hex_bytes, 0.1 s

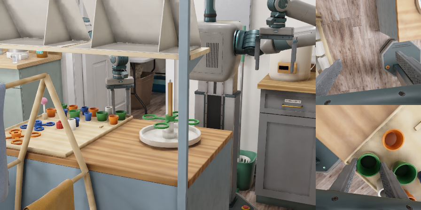R -183 573 2037, 0 100 0, -97 0 -24, 54. L 472 315 1763, 0 100 0, -91 0 42, 128. Base. Camera 618, 0 26 97, 100 0 0

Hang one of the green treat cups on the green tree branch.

8037FC77C800800800A81800800800800800800000800800800
